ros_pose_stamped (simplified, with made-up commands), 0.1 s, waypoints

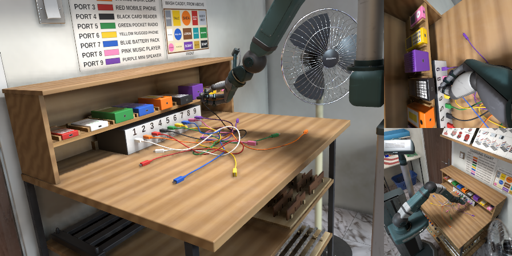R 67 731 916, -39 90 -16, 56 10 -82, 0, tips 17 40 124, 24 49 124, 7 57 126. Base. Camera -909 7 1117, 75 61 -25, 61 -79 -8
pose: {position: {x: 0.0668, y: 0.7307, z: 0.9161}, orientation: {x: -0.670, y: -0.364, z: -0.055, w: 0.644}}
gripper: {position: 0.0000}
thumb: {thumb_x: 0.0173, thumb_y: 0.0399, thumb_z: 0.1237}
index: {index_x: 0.0235, index_y: 0.0493, index_z: 0.1242}
middle: {middle_x: 0.0074, middle_y: 0.0567, middle_z: 0.1262}
base: {forward: 0.0000, left: 0.0000, turn_left: 0.000}

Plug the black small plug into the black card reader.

pose: {position: {x: 0.0597, y: 0.7445, z: 0.9133}, orientation: {x: -0.680, y: -0.345, z: -0.045, w: 0.645}}
thumb: {thumb_x: 0.0172, thumb_y: 0.0552, thumb_z: 0.1176}
index: {index_x: 0.0220, index_y: 0.0446, index_z: 0.1220}
middle: {middle_x: 0.0057, middle_y: 0.0460, middle_z: 0.1210}
base: {forward: 0.0008, left: 0.0000, turn_left: 0.000}
